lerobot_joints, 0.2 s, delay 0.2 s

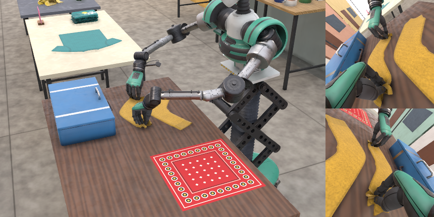R joints 53 47 -59 91 74 -49 -19, 549 -150 16, 4 3 -100, 63 78 4, 0, tips 14 34 125, 21 47 125, 5 48 126, -12 47 122, -28 49 109. L joints 62 27 -57 62 88 -62 -55, 594 88 17, 1 -5 -100, -28 96 -6, 0, tips 15 -37 125, 23 -50 126, 5 -49 126, -12 -47 122, -28 -49 110. Torso joints 255. Base. Camera 1061 1547 960, -31 -81 -50, -93 37 -2
{"right_j1.pos": 53.1, "right_j2.pos": 47.3, "right_j3.pos": -59.1, "right_j4.pos": 90.9, "right_j5.pos": 73.7, "right_j6.pos": -48.8, "right_j7.pos": -19.5, "right_grip.pos": 0, "right_thumb_x.pos": 13.7, "right_thumb_y.pos": 33.9, "right_thumb_z.pos": 124.6, "right_index_x.pos": 21.1, "right_index_y.pos": 47.1, "right_index_z.pos": 124.5, "right_middle_x.pos": 5.2, "right_middle_y.pos": 47.9, "right_middle_z.pos": 125.9, "right_ring_x.pos": -12.4, "right_ring_y.pos": 47.0, "right_ring_z.pos": 122.0, "right_little_x.pos": -28.1, "right_little_y.pos": 49.0, "right_little_z.pos": 109.1, "left_j1.pos": 61.5, "left_j2.pos": 26.5, "left_j3.pos": -56.8, "left_j4.pos": 62.1, "left_j5.pos": 87.9, "left_j6.pos": -62.3, "left_j7.pos": -55.3, "left_grip.pos": 0, "left_thumb_x.pos": 15.1, "left_thumb_y.pos": -37.4, "left_thumb_z.pos": 125.1, "left_index_x.pos": 22.6, "left_index_y.pos": -49.8, "left_index_z.pos": 125.6, "left_middle_x.pos": 5.0, "left_middle_y.pos": -49.1, "left_middle_z.pos": 125.6, "left_ring_x.pos": -12.4, "left_ring_y.pos": -47.0, "left_ring_z.pos": 122.0, "left_little_x.pos": -28.1, "left_little_y.pos": -49.2, "left_little_z.pos": 109.5, "t1.pos": 255.5, "forward.pos": 0.0, "left.pos": 0.0, "turn_left.pos": 0.0}

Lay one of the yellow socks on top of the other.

{"right_j1.pos": 53.7, "right_j2.pos": 48.2, "right_j3.pos": -58.5, "right_j4.pos": 92.5, "right_j5.pos": 74.1, "right_j6.pos": -50.1, "right_j7.pos": -18.6, "right_grip.pos": 0, "right_thumb_x.pos": 18.6, "right_thumb_y.pos": 68.1, "right_thumb_z.pos": 108.9, "right_index_x.pos": 18.9, "right_index_y.pos": 29.2, "right_index_z.pos": 115.6, "right_middle_x.pos": 5.0, "right_middle_y.pos": 37.7, "right_middle_z.pos": 120.5, "right_ring_x.pos": -12.4, "right_ring_y.pos": 47.5, "right_ring_z.pos": 122.0, "right_little_x.pos": -28.0, "right_little_y.pos": 49.0, "right_little_z.pos": 109.1, "left_j1.pos": 62.0, "left_j2.pos": 27.4, "left_j3.pos": -56.5, "left_j4.pos": 63.9, "left_j5.pos": 87.8, "left_j6.pos": -63.3, "left_j7.pos": -53.8, "left_grip.pos": 0, "left_thumb_x.pos": 19.3, "left_thumb_y.pos": -73.3, "left_thumb_z.pos": 107.4, "left_index_x.pos": 18.2, "left_index_y.pos": -30.0, "left_index_z.pos": 115.9, "left_middle_x.pos": 5.0, "left_middle_y.pos": -39.2, "left_middle_z.pos": 120.5, "left_ring_x.pos": -12.4, "left_ring_y.pos": -47.3, "left_ring_z.pos": 121.9, "left_little_x.pos": -28.0, "left_little_y.pos": -49.2, "left_little_z.pos": 109.5, "t1.pos": 255.1, "forward.pos": -0.1, "left.pos": 0.1, "turn_left.pos": 0.0}
